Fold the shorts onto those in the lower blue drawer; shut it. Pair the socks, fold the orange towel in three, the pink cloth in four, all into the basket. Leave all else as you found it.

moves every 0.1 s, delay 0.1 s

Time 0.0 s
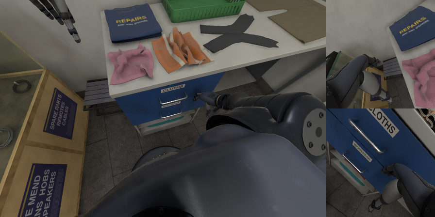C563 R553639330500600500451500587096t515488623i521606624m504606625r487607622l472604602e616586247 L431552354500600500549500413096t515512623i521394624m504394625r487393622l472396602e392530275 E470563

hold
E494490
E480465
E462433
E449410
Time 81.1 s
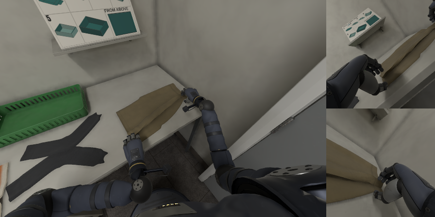C549 R537632398484585550475447581031t515524624i521570625m504570625r488570622l472572609e563629281 L470631317482579558524561425031t515476624i521430625m504430625r488430621l472427609e405617257 E486549

R493481496495504498500e500497510 L496481495496504499500e496503487
R495480497496504499500e504495511 L497480496495504499500e498502490
R495480497496504499500e506494513 L497480497495504499500e497499497
R495482497496503499500e507493514 L497482498495504499500e496496503
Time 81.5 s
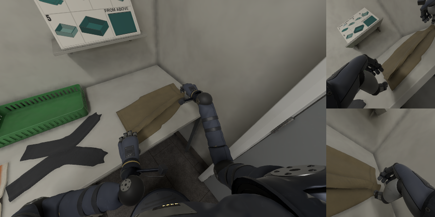C549 R534623397489589545480454586031t515524624i521570625m504570625r488570622l472572609e565627286 L469622315487584553520555419031t515476624i521430625m504430625r488430621l472427609e404618253 E486549

R494483498496502499500e502494512 L496483498496503499500e496495506
R495487498497502499500e497496510 L497487498497502499500
R497490499e496498506 L498491499497502499500
R499495499 L499495500
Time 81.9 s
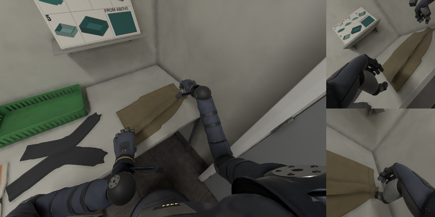C549 R532617396492591541482458589031t515524624i521570625m504570625r488570622l472572609e565625290 L468616314490587549517550415031t515476624i521430625m504430625r488430621l472427609e403616255 E486549

L500498500
hold
hold
R495500500497499500500t500495500i500504500m500505500r500505500l500505500 L500500507497499499500t500505500i500495500m500495500r500495500l500495500
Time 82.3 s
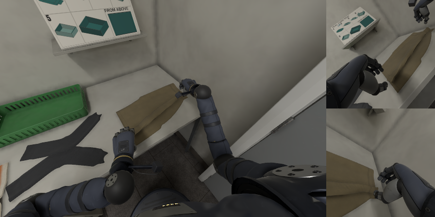C549 R532617396492591541482458589031t515524624i521570625m504570625r488570622l472572609e564625290 L468616314490587549517550415031t515476624i521430625m504430625r488430621l472427609e402616256 E486549

R491500500494498499500t500487500i500513500m500513500r500513500l500513500 L500500515494499498500t500513500i500487500m500486500r500487500l501489500
R486500501492497498500t500485500i500515500m500515500r500513500l501512500 L500501523491498498500t500515500i500486500m500485500r500486500l501488500
R483501501490496497500m500510500r500510500 L500501528488497497500i500490500r500490500
R481502501489495497500l501503500 L500502531486497496500l500497500e513495524
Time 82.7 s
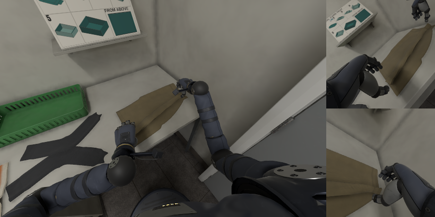C549 R527617395493595530477469592060t515510624i521585626m504585625r487584622l473585609e562622296 L468617323492593536522537410060t515491624i521416625m504415625r488416621l473415609e407616262 E486549

R481504501488495497500l500503500 L500503533485498496500l500499500
R481505501487494496500e496484523 L499505533485498496500l500498500
R482507501487494495500e501482525 L498507531485498496500
R484509502487494495500e497483522 L498509530486497496500
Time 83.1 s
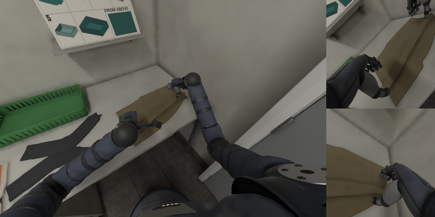C549 R518620395498600508466492594063t515508624i521586625m504585625r487586622l473588609e560615306 L468620338498599510527510404063t515492624i521415625m504414625r488414621l473412609e413613272 E486549

R484511502487494496500e490483520 L497511529486497496500
R484512502487494495500e492481520 L496514528485498496500
R485515502487493495500e495480520 L495517526486499495500e505488517
R489521503488494495500e493484515 L495522522488499496500e499487514
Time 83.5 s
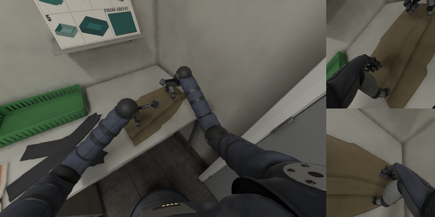C549 R512627395506599488457514589063t515508624i521586625m504585625r487586622l473588609e556607315 L467627349504599487529487405063t515492624i521415625m504414625r488414621l473412609e418609280 E486549

R492525503490495495500e495487511 L495525517490498497500e497489510
R494523501493496496500e500490508 L497524511493498497500e496491507
R497518501496497498500e500494504 L498519507496499498500e497495503
R499510500 L499510503
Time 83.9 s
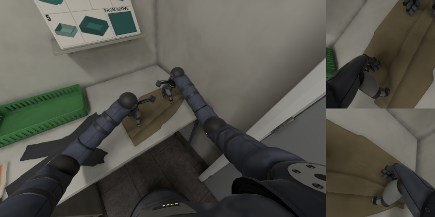C549 R510637396512597478453525585063t515508624i521586625m504585625r487586622l473588609e555602319 L466637354508597477531476408063t515492624i521415625m504414625r488414621l473412609e417605284 E486549

R500503500500500500500 L500502500500500500500
hold
hold
R502500497 L502500497
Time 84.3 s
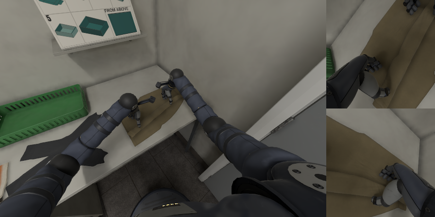C549 R510637396512597478454525585063t515508624i521586625m504585625r487586622l473588609e555602319 L466637354508597477531476408063t515492624i521415625m504414625r488414621l473412609e417605284 E486549

R505500493 L504500493
R508500489 L507500489
R510499487 L509500486
R511500485 L510500483
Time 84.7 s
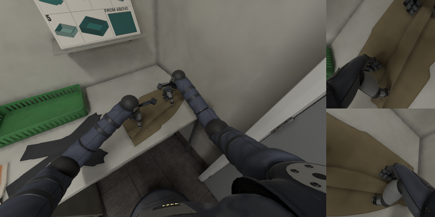C549 R513637391511597479454524585063t515508624i521586625m504585625r487586622l473588609e559605316 L469637348508597477531476408063t515492624i521415625m504414625r488414621l473412609e417607282 E486549

R511500485 L511499483
R511500484 L511500482
R511500484 L511500482
R512500484 L511500483e497500499
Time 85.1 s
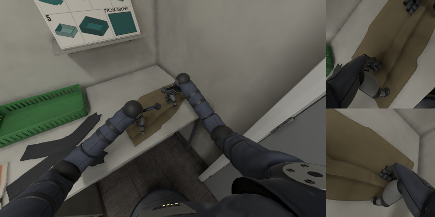C549 R518637385511597479454524585063t515508624i521586625m504585625r487586622l473588609e565610311 L473637341508597478531476408063t515492624i521414625m504414625r488414621l473412609e418610279 E486549

R512499484 L511500483e494495502
R512500484 L510500482e497499500
R511500484 L511500482e502503498
R511500484500500500500 L511500482
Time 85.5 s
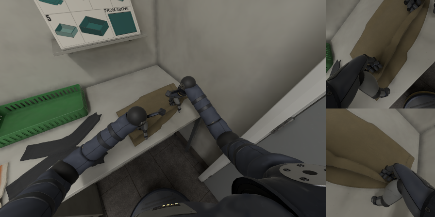C549 R523637377511597479454524585063t515508624i521586625m504585625r487586622l473588609e570613306 L479637332508597478531476408063t515492624i521414625m504414625r488414621l473412609e417609279 E486549

R512500485 L511499483
R511500485 L511500484e502500500
R510500487 L510501485e498496504
R508500490 L507500489e498497503
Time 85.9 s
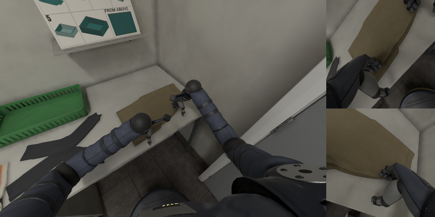C549 R528637370511597479454524585063t515508624i521586625m504585625r487586622l473588609e576615301 L483637326508597478531476408063t515492624i521414625m504414625r488414621l473412609e418609279 E486549

R506500492 L505500492e501500500
Le501501500
L500500498
hold
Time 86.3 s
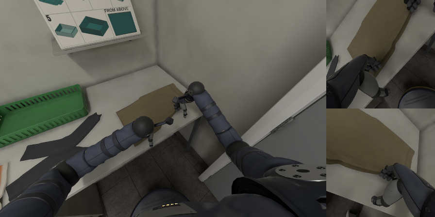C549 R529637369511597479454524585063t515508624i521586625m504585625r487586622l473588609e577616300 L484636324508597477531476408063t515492624i521414625m504414625r488414621l473412609e418609280 E486549

hold
hold
R500500499
R499496499501501500500 L499496500501501500500
R496488499502502501500 L497488501502503501500
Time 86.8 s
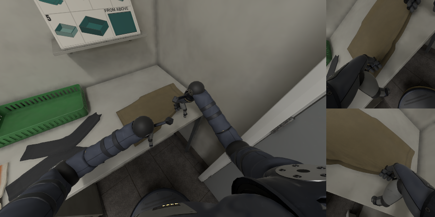C549 R529636369511597479454524585063t515508624i521586625m504585625r487586622l473588609e577616300 L484636324508597477531476408063t515492624i521414625m504414625r488414621l473412609e418609280 E486549

R492479499503503502500 L493479502504505502500
R489472498504505502500 L488472503506507502500
R484471496504507502500 L480471505507509501500
R478475495505508502500 L472474508507511500500
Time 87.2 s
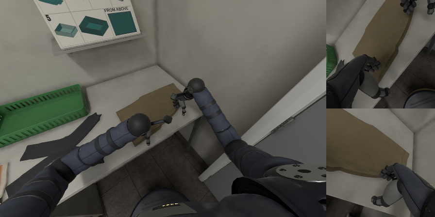C549 R524625368507598484460517590063t515508624i521586625m504585625r487586622l473588609e574615302 L478625326503599486521485403063t515492624i521414625m504414625r488414621l473412609e412604281 E486549

R474482494505509503500 L465479510507511499500
R473486494504509503500 L462484511506511498500e458483481
R474489494503508503500 L461487512505510498500
R475491493503507503500 L460488512505509498500
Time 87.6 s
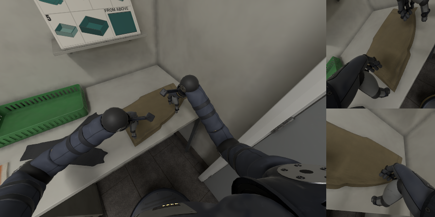C549 R512618366501600490472510596063t515508624i521586625m504585625r487586622l473588609e566616304 L462617331504600494504494400063t515492624i521414625m504414625r488414621l473412609e394597274 E486549

R475493493503507502500 L460490512505508498500
R474493493503507502500 L460492513504508498500
R472494492503507502500e488497505 L459493514504508499500
R471496491503507502500e492494508 L459494514504508499500
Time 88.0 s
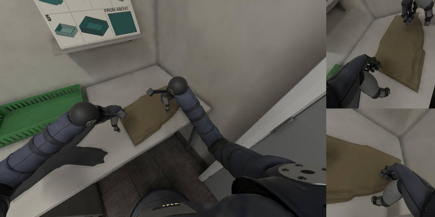C549 R500615363497600495482504598063t515508624i521586625m504585625r487586622l473588609e558616305 L444613338506600500491501400063t515492624i521414625m504414625r488414621l473412609e381591262 E486549

R470497490503508503500e491493509 L461496515503508499500
R468498489503509503500e488491511 L461498517502508499500
R465499488503510502500e486488514 L461499519502508498500
R462500486503510502500e483484517 L462500519502508498500
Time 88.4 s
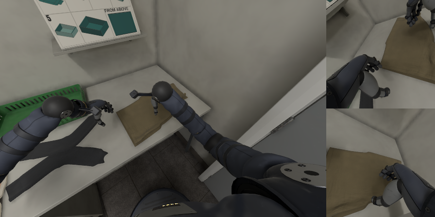C549 R487614359493600500494499600063t515508624i521586625m504585625r487586622l473588609e553612310 L429612344508600503480504402063t515492624i521414625m504414625r488414621l473412609e375585255 E486549

R461501485502510502500e475486513 L463501519502507499500
R461501484502511502500e465492503 L465500519502507499500
R460500483503511502500 L467501519501507498500
R460500483502510502500e460492496 L469502519501507498500
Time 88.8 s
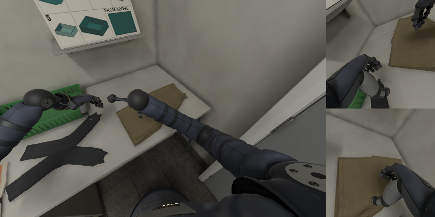C549 R467615352491599507513495599063t515508624i521586625m504585625r487586622l473588609e538608312 L411612354512599504468507406063t515492624i521414625m504414625r488414621l473412609e374583256 E486549

R460501483502510501500e465483504 L471503519500506499500
R459501482502510501500e470464519 L473504519500506499500
R462501483501510502500e473450526 L475505518500505498500
R467501485501510501500e470456515 L477505516500504499500
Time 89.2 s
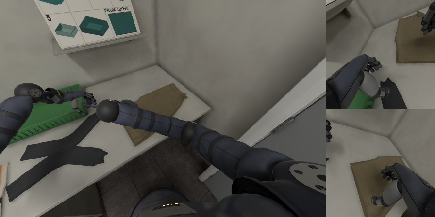C549 R451615345490599511526492596063t515508624i521586625m504585625r487586622l473588609e524593319 L400614362515599503460509409063t515492624i521414625m504414625r488414621l473412609e377582263 E486549

R472501487501509501500e470470502 L481504514500504499500
R477501489501506501500e475480497 L486504510499503499500
R486500493500503501500e484488497 L492502507
R495500497e494497498
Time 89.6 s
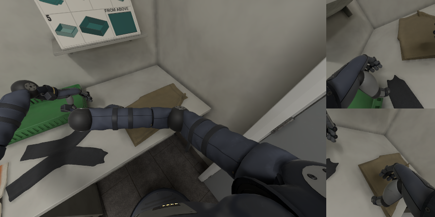C549 R440616340491599514537490592063t515508624i521586625m504585625r487586622l473588609e514583319 L393616367517599501456508411063t515492624i521414625m504414625r488414621l473412609e380581269 E486549

Re499499500 L500500500
R501500499500500500500
hold
B500500497
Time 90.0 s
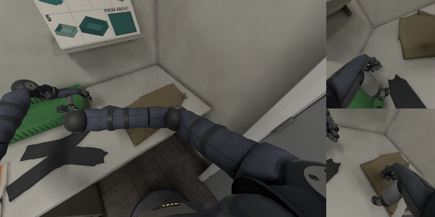C549 R439616340491599514538491592063t515508624i521586625m504585625r487586622l473588609e513583319 L392616368517599501456508411063t515492624i521414625m504414625r488414621l473412609e380581269 E486549

R500500500 B500500486
B500500470
R502500502 L503499502500501500500 B500500454
B500500443
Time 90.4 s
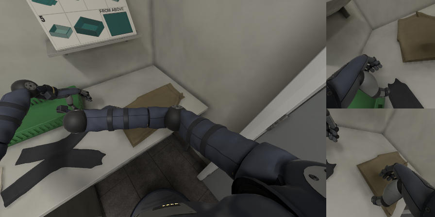C548 R439616340491599514538491592063t515508624i521586625m504585625r487586622l473588609e516583319 L392616368517599501456509411063t515492624i521414625m504414625r488414621l473412609e382581272 E486549

B500500436
L501500500 B500500432
R501499499 L501500500 B500500431
B500500434
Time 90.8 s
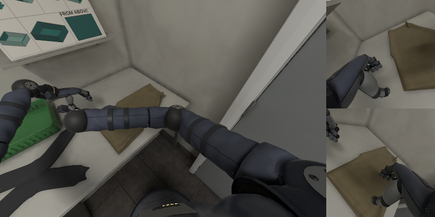C549 R439616340491599514538491592063t515508624i521586625m504585625r487586622l473588609e516583318 L393616368517599501455508411063t515492624i521414625m504414625r488414621l473412609e382581273 E486549

B500500441
L500499499 B500500452
R499500499 B500500465
L498500498 B500500480
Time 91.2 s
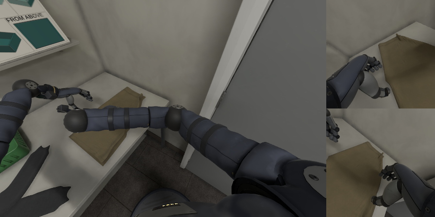C549 R439616340490599514538491592063t515508624i521586625m504585625r487586622l473588609e514583318 L393616368517599501455508411063t515492624i521414625m504414625r488414621l473412609e380581271 E486549

R498500499 L498500498
R498500499 L498500498
hold
hold
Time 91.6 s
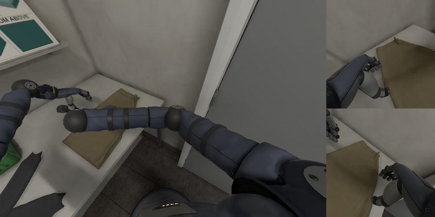C549 R439616340491599514538491592063t515508624i521586625m504585625r487586622l473588609e513583319 L392616368517599501455508411063t515492624i521414625m504414625r488414621l473412609e380581269 E486549

hold
R500505502500501500500 L501505501
R499511504499502500500e501498501 L501511502499501500500
R499517506499503501500e500496502 L502517504499502501500
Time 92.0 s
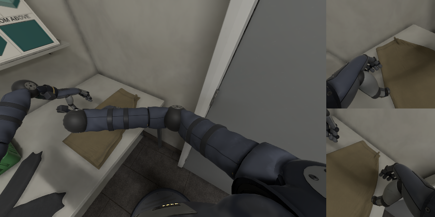C549 R439618341491599513539491591063t515508624i521586625m504585625r487586622l473588609e513583319 L392619368517599500455508411063t515492624i521414625m504414625r488414621l473412609e381582270 E486549

R499522508499504501500e500496502 L502521506499502501500
R499525509498504501500e498495501 L503525507498502501500
R499525509498504501500e497495501 L503526507499502501500
R499525509498504501500e496499498 L502525506499502501500
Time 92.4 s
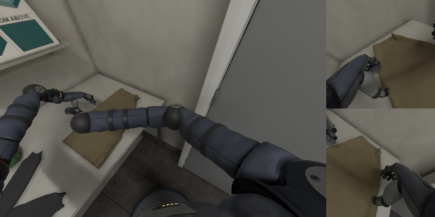C549 R438628344490599512544494589063t515508624i521586625m504585625r487586622l473588609e512581319 L393628370516599498452506412063t515492624i521414625m504414625r488414621l473412609e385584274 E486549

R499523508498504501500 L502523505499501501500
R499518506499503501500 L502517505499501501500
R500513504499502501500 L502514503499501501500
R500507502 L501506501
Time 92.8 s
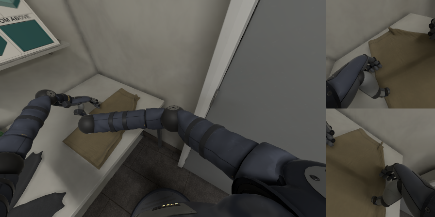C549 R438638347489599510550497587063t515508624i521586625m504585625r487586622l473588609e511584317 L394638373514599496450503413063t515492624i521414625m504414625r488414621l473412609e390586279 E486549

R500502500500501500500 L500502500
hold
hold
hold
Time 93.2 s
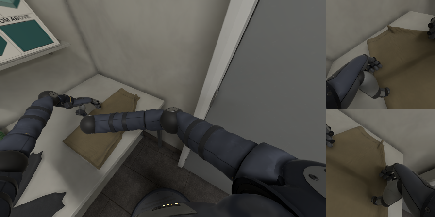C549 R438638347490599510550497586063t515508624i521586625m504585625r487586622l473588609e510584317 L394638373514599496450503413063t515492624i521414625m504414625r488414621l473412609e390586279 E486549

hold
L501499500
hold
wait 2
R500501501 L500501500
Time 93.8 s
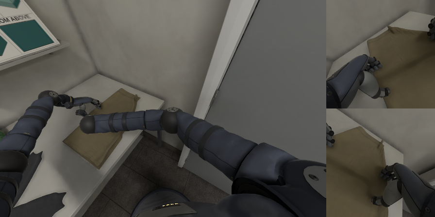C549 R438638347490599510550497586063t515508624i521586625m504585625r487586622l473588609e510584317 L394638373514599496450503413063t515492624i521414625m504414625r488414621l473412609e390586279 E486549

R500502501 L501502500
R500502500 L501503500
R500502499
R500502500 L500502500
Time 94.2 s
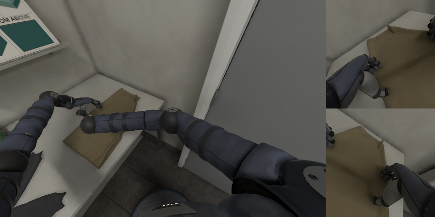C549 R438639347490599510550497586063t515508624i521586625m504585625r487586622l473588609e510584316 L394639373514599496450503413063t515492624i521414625m504414625r488414621l473412609e390586279 E486549

L501502500
R500501500 L501502500
R499502500 L500502500
R500502500 L500502500
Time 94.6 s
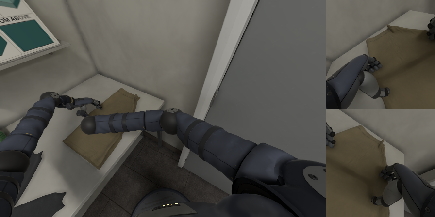C549 R438640348490599510550497586063t515508624i521586625m504585625r487586622l473588609e510584316 L395640373514599496450503413063t515492624i521414625m504414625r488414621l473412609e391587279 E486549

R500502500 L501502500
L501503499
R500502500
L500503500t500499500
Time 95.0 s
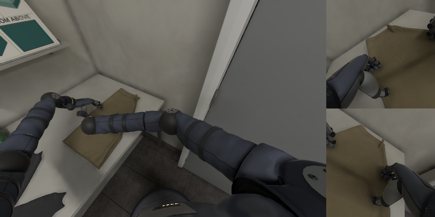C549 R438641348490599510550497586063t515508624i521586625m504586625r487586622l473588609e510585316 L395641373514599496450504413063t515492624i521414625m504414625r488414621l473412609e391587279 E486549

R500503501
R499504501
hold
L500504500t500499501
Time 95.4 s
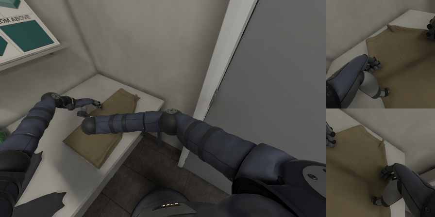C548 R437641348489599510550497586063t514508624i521586625m504586625r487586622l473588609e509585316 L395641373514599496450504413063t515492624i521414625m504414625r488414621l473412609e391587279 E486549

Rt501500501 Lr499499501
Rm500500501
Rt501506500i500495500m500495500r500495500l500496500 Lt500496500i500506500m500505500r500505500l500505500
Rt501504500
R500505501i500495500m500495500r500495500l500497499 Li500505500m500505500l500505500
Rt500504500i500495500m500495500r500495500l500497500 Lt500496500i500505500m500505500r500505500l500505500
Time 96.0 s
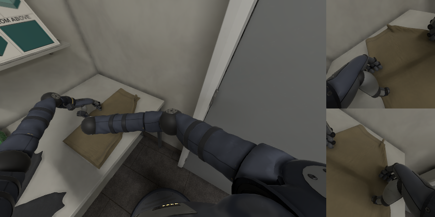C548 R437641348489599510550497586057t514510625i521581625m504582625r487581622l473584609e509585316 L395641373514599496450504413057t515491625i521420625m504418625r487418622l473418609e391587280 E486549

Ri500495500m500495500r500495500l500496500 Li500505500m500505500r500505500l500505500
R500506501i500495500m500495500r500495500l500495500 Lt500496500i500505500m500505500r500505500l500505500
Rt500505500i500495500m500495500r500495500l500496500 L500505500t500496500i500505500m500505500r500505500l500505500
Ri500495500m500495500r500495500l500496500 Lt500495500i500504500m500505500r500505500l500505500
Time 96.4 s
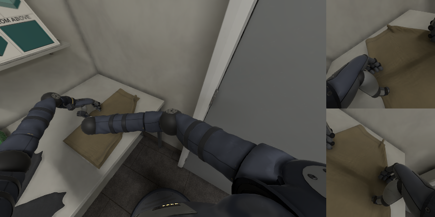C548 R437641348489599510550497586051t514510624i521575625m504578625r487575622l473578609e509585316 L395641373514599496450504413050t515490625i521426625m504423625r487423622l473424609e391587280 E486549

Rt501505500i500495500m500495500r500495500l500495500 Lt500495500i500504500m500505500r500505500l500505500
Rt501506500i500495500m500495500r500495500 Lt500495500i500504500m500505500r500505500l500505500
Ri500495500r500495500l500496500 Lt500494500i500504500m500505500r500505500l500505500
Rt500506500i500495500m500495500r500495500l500495500 Lt500494500i500504500m500505500r500505500l500505500
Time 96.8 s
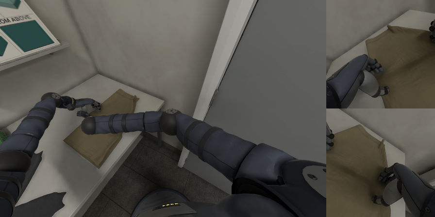C548 R437641348489599510550497586045t515511624i521568626m504575625r488569622l473573609e509585316 L395641373514599496450504413043t515488625i521431625m504428625r487428622l473431609e391587280 E486549

Rt500507500i500494500r500495500l500495500 Lt500493500i500504500m500505500r500505500l500505500
Rt500507500i500494500m500496500r500495500l500495500 Lt500493500i500505500m500505500r500505500l500505500
Rt500507500i500494500m500496500r500495500l500495500 Lt500493500i500505500m500505500r500505500l500505500
Rt500508500i500494500m500496501r500494500l500495500 Lt500492500i500505500m500506500r500506500l500505500
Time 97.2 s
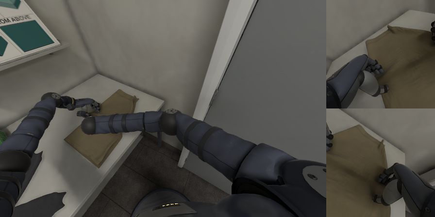C548 R437641348489599510550497586038t515514625i521561626m504571625r488562622l472566609e509585316 L395641373514599497450504413033t515483625i521437625m504433626r487433622l472437609e391587280 E486549

Rt500508500i500494500m500496501r500494500l500495500 Lt500492500i500505500m500506500r500506500l500505500
Rt500509499i500493499m500495500r500494500l500495500 Lt500491499i500505500m500506499r500506500l500505500
Rt500509500i500493500m500495500r500494500l500494500 Lt500491499i500505500m500506499r500506500l500505500
Rt500509500i500494500m500495500r500494499l500494500 Lt500491500i500506500m500506500r500506500l500505500
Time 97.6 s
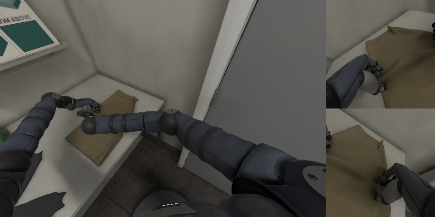C548 R437641348489599510550497586025t515519625i521554626m504565625r487554622l472559609e509585316 L395641373514599497450504413020t515476625i521443626m504440625r487440622l472444609e391587280 E486549

Rt500503499i500493498m500495500r500494499l500494500 Lt500492500i500506500m500505500r500506500l500505500
Rt500503499i500494498m500495500r500494500l500494500 Lt500497499i500507499m500506500r500507499l500506500
Rm500495500r500495500l500494500 Li500509498m500506499r500507499
Rm500495500l501495500 Lm500507499r501507499
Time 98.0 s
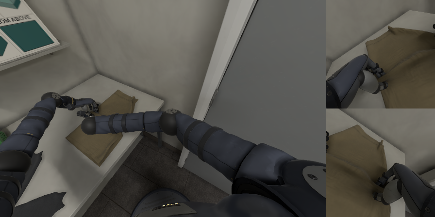C548 R437641348489599510550497586022t515518625i521550625m504561625r487549622l472552610e509585316 L395640373514599497450504413016t515477625i521447626m504444626r487446622l472450609e391587280 E486549

Rm500495500 L498505499m500506499r501506500
Rt500513498i500496498m500499499r500501499l501501500 Lm500506500r500506500
Rt502529493i499488495m500495497 L499506499m500506500
Rt504542486i498481491m500491496 Lt500486498i500506498m500503498r500503499
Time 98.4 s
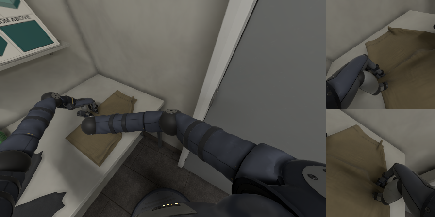C548 R437641348489599510550497586017t515522624i522550625m504559624r487549621l473551610e509585316 L395640373514599497450504414013t515478625i521450625m504450627r487451622l472451609e391587280 E486549

Rt504542483i497478489m500490496 Lt502470492i498514494m500506496
Rt504535485i496478489m500493498r501497500l500498500 Lt504458484i497520490m501509494
Rt505535484i497477488m500493498 Lt504458481i498523488m501510494
Rt505535484m500493498 Lt503459481m501510494
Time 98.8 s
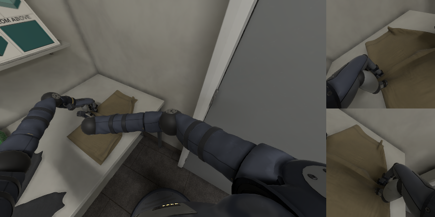C548 R437641348489599510550496586004t515531623i521549625m504552623r487549622l473550610e509585316 L395640373514599497450504414006t518471624i521450625m505451625r487452622l472451609e391587280 E486549

Rt505537483m501492497 L499507500m501511494
hold
Rm501492497 Lt502459481m501512494
R500507501t504537482 Lm503511495
